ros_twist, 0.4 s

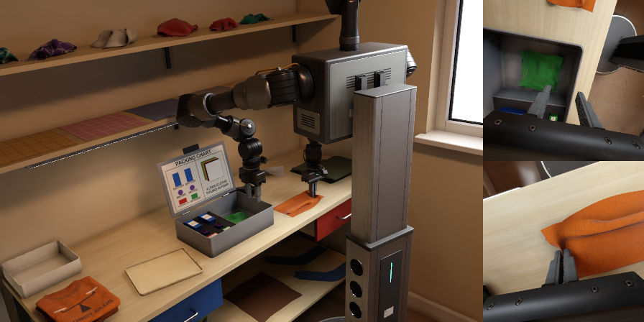R 436 -146 794, -1 6 -100, -17 98 6, 4. L 338 232 932, 0 0 -100, -99 -16 0, 46. Base. Camera -1107 1077 1746, 81 -45 -36, -51 -86 -7

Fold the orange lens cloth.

right_twist: {linear: {x: -0.001, y: 0.007, z: -0.002}, angular: {x: 0.02, y: 0.00, z: 0.00}}
right_gripper: {position: 0.003}
left_twist: {linear: {x: 0.000, y: 0.000, z: 0.000}, angular: {x: 0.00, y: 0.00, z: 0.00}}
left_gripper: {position: 0.046}
cmd_vel: {linear: {x: 0.000, y: 0.000}, angular: {z: 0.000}}
